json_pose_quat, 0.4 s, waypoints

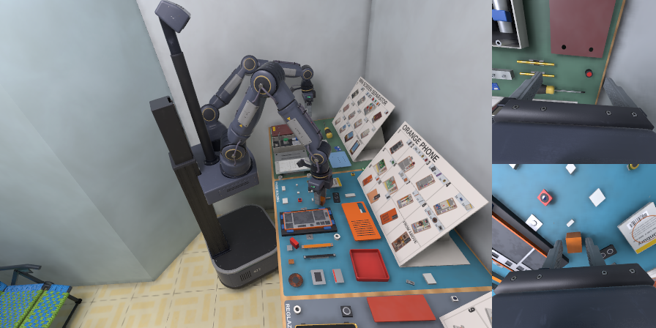R 297 -483 30, 0 0 -100, 89 46 0, 40. L 616 73 123, 0 0 -100, 42 91 0, 110. Base. Camera -136 -1088 766, 21 79 -57, 91 -37 -19
{"right": {"position": [0.297, -0.483, 0.030], "rotation": [0.001, -0.519, -0.855, 0.000], "gripper": 0.040}, "left": {"position": [0.616, 0.073, 0.123], "rotation": [0.001, -0.214, -0.977, -0.001], "gripper": 0.110}, "base": [0.000, 0.000, 0.000]}

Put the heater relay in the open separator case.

{"right": {"position": [0.298, -0.482, 0.028], "rotation": [0.002, -0.519, -0.855, 0.000], "gripper": 0.000}, "left": {"rotation": [0.000, -0.214, -0.977, -0.001]}}
